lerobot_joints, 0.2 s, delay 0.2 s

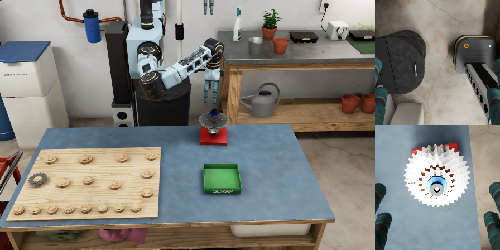R joints 85 85 -63 120 101 -109 -44, 368 -360 248, 0 0 -100, 18 98 0, 107, tips 19 -62 131, 19 62 132, -19 62 132, -19 -62 132. L joints 4 134 7 91 135 -99 96, 382 422 398, 0 0 -100, 0 -100 0, 112, tips 19 66 131, 19 -66 131, -19 -66 131, -19 66 131. Torso joints 749. Base. Camera 262 -1738 1031, 0 82 -57, 100 0 0
{"right_j1.pos": 84.7, "right_j2.pos": 85.2, "right_j3.pos": -63.1, "right_j4.pos": 119.8, "right_j5.pos": 100.8, "right_j6.pos": -108.8, "right_j7.pos": -43.6, "right_grip.pos": 96, "right_thumb_x.pos": 18.6, "right_thumb_y.pos": -61.5, "right_thumb_z.pos": 131.5, "right_index_x.pos": 18.6, "right_index_y.pos": 62.1, "right_index_z.pos": 131.5, "right_middle_x.pos": -18.6, "right_middle_y.pos": 62.1, "right_middle_z.pos": 131.5, "right_ring_x.pos": -18.6, "right_ring_y.pos": -62.1, "right_ring_z.pos": 131.5, "left_j1.pos": 4.5, "left_j2.pos": 134.0, "left_j3.pos": 7.1, "left_j4.pos": 90.8, "left_j5.pos": 134.8, "left_j6.pos": -99.0, "left_j7.pos": 95.6, "left_grip.pos": 100, "left_thumb_x.pos": 18.6, "left_thumb_y.pos": 66.1, "left_thumb_z.pos": 131.1, "left_index_x.pos": 18.6, "left_index_y.pos": -66.1, "left_index_z.pos": 131.0, "left_middle_x.pos": -18.6, "left_middle_y.pos": -66.1, "left_middle_z.pos": 131.0, "left_ring_x.pos": -18.6, "left_ring_y.pos": 66.1, "left_ring_z.pos": 131.0, "t1.pos": 748.8, "forward.pos": 0.0, "left.pos": 0.0, "turn_left.pos": 0.0}

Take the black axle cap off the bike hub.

{"right_j1.pos": 77.9, "right_j2.pos": 82.7, "right_j3.pos": -67.6, "right_j4.pos": 115.6, "right_j5.pos": 92.9, "right_j6.pos": -100.1, "right_j7.pos": -46.8, "right_grip.pos": 64, "right_thumb_x.pos": 18.6, "right_thumb_y.pos": -42.5, "right_thumb_z.pos": 131.3, "right_index_x.pos": 18.6, "right_index_y.pos": 43.4, "right_index_z.pos": 131.5, "right_middle_x.pos": -18.6, "right_middle_y.pos": 43.4, "right_middle_z.pos": 131.5, "right_ring_x.pos": -18.6, "right_ring_y.pos": -43.4, "right_ring_z.pos": 131.5, "left_j1.pos": 4.6, "left_j2.pos": 134.0, "left_j3.pos": 7.0, "left_j4.pos": 90.8, "left_j5.pos": 134.8, "left_j6.pos": -99.0, "left_j7.pos": 95.6, "left_grip.pos": 100, "left_thumb_x.pos": 18.6, "left_thumb_y.pos": 66.1, "left_thumb_z.pos": 131.1, "left_index_x.pos": 18.6, "left_index_y.pos": -66.1, "left_index_z.pos": 131.0, "left_middle_x.pos": -18.6, "left_middle_y.pos": -66.1, "left_middle_z.pos": 131.0, "left_ring_x.pos": -18.6, "left_ring_y.pos": 66.1, "left_ring_z.pos": 131.0, "t1.pos": 748.8, "forward.pos": 0.0, "left.pos": 0.0, "turn_left.pos": 0.0}
